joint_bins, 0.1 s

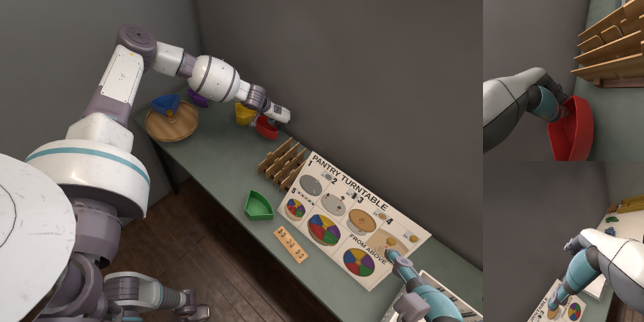R joints 72 38 -35 133 43 -93 113, 611 -45 586, 41 74 -54, 88 -48 1, 119, tips 21 -14 152, 30 130 154, 6 130 154. L joints 36 92 -59 96 51 -24 19, 537 731 83, 5 34 -94, -99 15 0, 0, tips 21 -50 153, 33 -67 155, 9 -69 154. Torso joints 562. Base. Camera 303 -108 1024, 4 57 -82, 100 -9 -1

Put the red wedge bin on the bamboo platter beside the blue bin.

128 128 128 128 128 128 128 255 128 128 128 128 128 128 128 128 128 125 139 129 134 144 135 113 0 128 128 128 128 128 128 128 128 128 128 128 128 128
